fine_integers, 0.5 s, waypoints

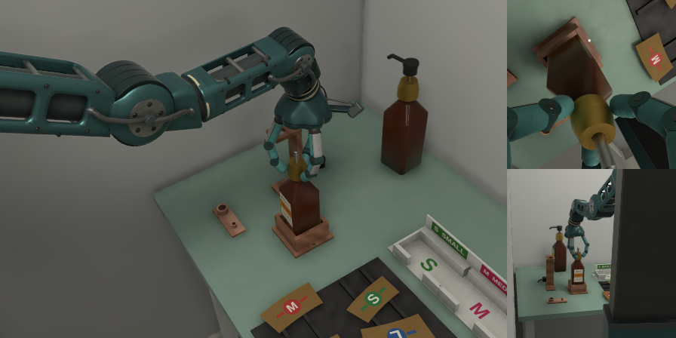R 602 155 190, -22 -16 -96, -78 -57 27, 37, tips 0 -26 152, 23 14 152, -23 13 152. Base. Camera 333 -522 872, 19 71 -68, 93 -36 -11
60218,15450,18985,25787,-13107,-1844,3684,0,-2638,15159,2343,1353,15205,-2315,1337,15197,0,0,0

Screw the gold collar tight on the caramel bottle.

60075,15508,19134,28261,-5020,-758,3692,0,-2591,15146,2337,1392,15200,-2308,1375,15194,-99,0,1
